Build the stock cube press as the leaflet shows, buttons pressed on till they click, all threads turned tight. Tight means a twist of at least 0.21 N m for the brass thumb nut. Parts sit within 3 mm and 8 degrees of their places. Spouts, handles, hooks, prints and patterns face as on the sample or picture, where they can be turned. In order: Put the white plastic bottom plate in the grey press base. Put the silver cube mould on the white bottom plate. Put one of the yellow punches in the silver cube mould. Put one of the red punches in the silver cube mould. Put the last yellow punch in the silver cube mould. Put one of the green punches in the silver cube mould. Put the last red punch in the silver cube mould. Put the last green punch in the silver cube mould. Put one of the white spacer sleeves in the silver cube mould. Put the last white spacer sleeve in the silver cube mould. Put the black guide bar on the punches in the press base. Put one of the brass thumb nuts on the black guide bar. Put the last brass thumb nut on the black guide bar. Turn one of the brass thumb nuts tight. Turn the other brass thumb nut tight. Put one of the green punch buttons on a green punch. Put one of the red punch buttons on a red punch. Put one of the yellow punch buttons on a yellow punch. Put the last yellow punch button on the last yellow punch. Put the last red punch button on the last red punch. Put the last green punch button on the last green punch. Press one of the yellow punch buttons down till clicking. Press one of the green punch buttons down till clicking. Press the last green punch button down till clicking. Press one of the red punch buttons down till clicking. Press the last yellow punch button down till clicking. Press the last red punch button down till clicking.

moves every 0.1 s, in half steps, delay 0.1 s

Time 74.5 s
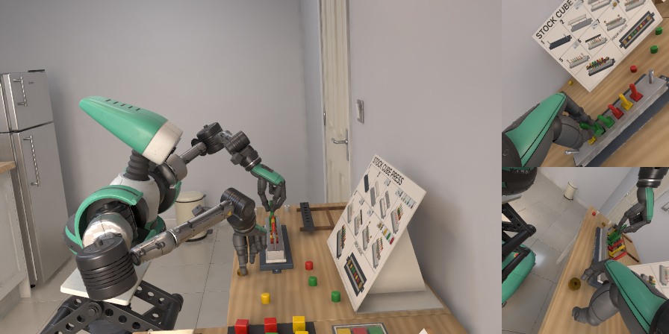C512 R491627542501600500518500598053t515512625i524581626m507581625r490540566l478539559e429590462 L512609604496600501401496517001t515466625i524451625m506449625r490458559l479460553e463566689

L500508500
L500510500t501492498i500499500
L500508500
L500506500
hold
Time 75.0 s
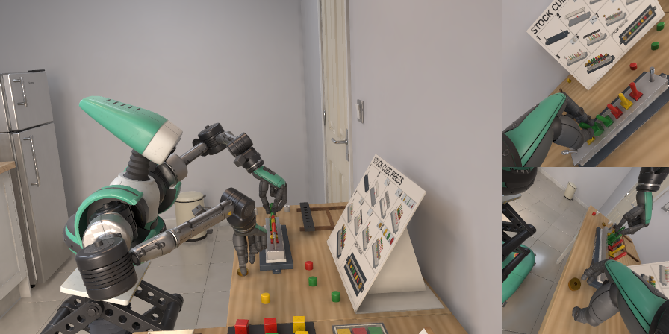C512 R491627542501600500518500598053t515512625i524581626m507581625r490540566l478539559e429590462 L512611604494600502401494516001t515465625i524451625m506449625r490458559l479460553e464566688

hold
hold
L498504502
L498510502
L500520500498500498500
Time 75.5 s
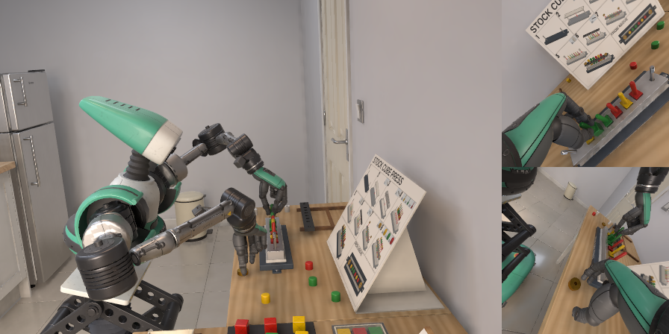C512 R491627542501600500518500598053t515512625i524581626m507581625r490540566l478539559e429590462 L512612604494600502401494516001t515465625i524451625m506449625r490458559l479460553e464567689

L500522500
L500520500
L500512500
hold
hold
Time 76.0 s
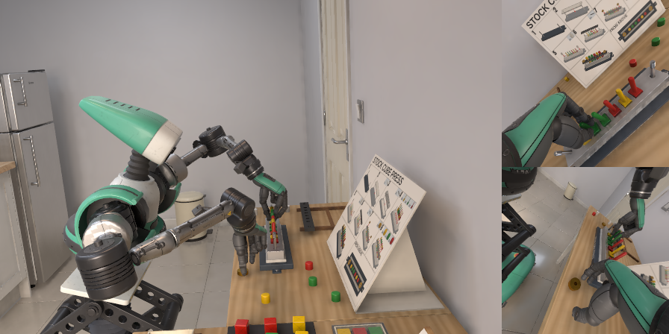C512 R491627542501600500518500598053t515512625i524581626m507581625r490540566l478539559e429590462 L512616604495600501401495516001t515465625i524451625m506449625r490458559l479460553e464569689

Lt501496499m500501500
L500500500t499500500m500501500
Lt500501500i500499501m500499500
Lt500501500i500498501m500498500
L498498500t500502500i500497501m500497500
L498494500t500502500i500497501m500496500
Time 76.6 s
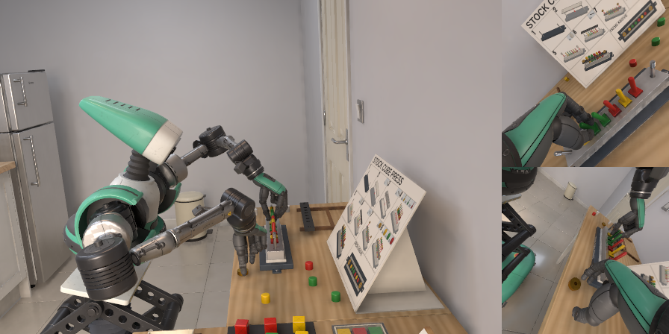C512 R491627542501600500518500598053t515512625i524581626m507581625r490540566l478539559e429590462 L512616604495600501401495516005t514468625i524448626m506447625r490458559l479460553e464569689

L500484500t501507500i500484501m500488500r500500502l500500502
L500474502t501511499i500482500m500484500r500501505l500500503e494486498
L498456504500500498500t500515499i500481499m500482500l500500503e490480498
L498444512i500487498m500487500r500501504e484480505
L492454540t500505500i500493499m500493500l500500502
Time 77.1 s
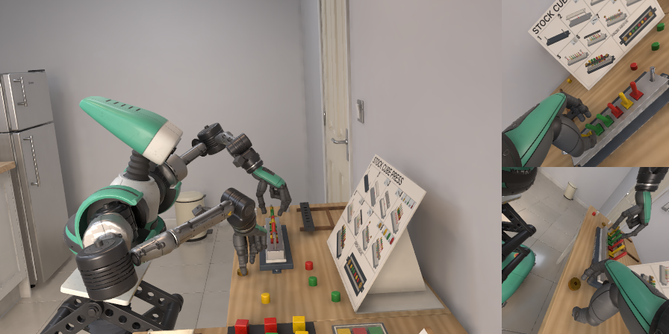C512 R491627542501600500518500598053t515512625i524581626m507581625r490540566l478539559e429590462 L512608605496600501401496516041t515483624i524427626m506426625r490459564l478460557e462565690

L485474569t500499500r500500502
L478498597500500498500
L476508609l500501501
L476516613500502498500
L476516611
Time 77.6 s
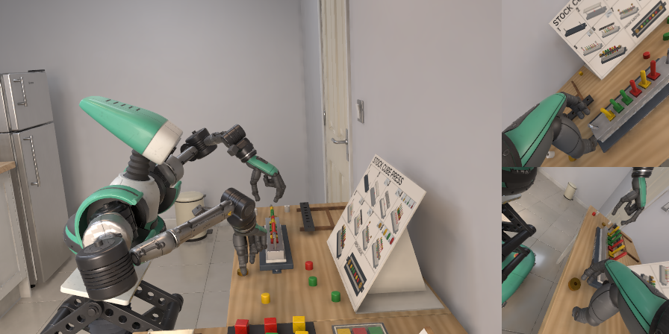C512 R491627542501600500518500598053t515512625i524581626m507581625r490540566l478539559e429590462 L507606628498600501401497516043t515482624i524424625m506424625r490460566l478460559e445575706

L476516611500500498500l501500501
L476516611
L476516611500500498500
L476516611
L476516611
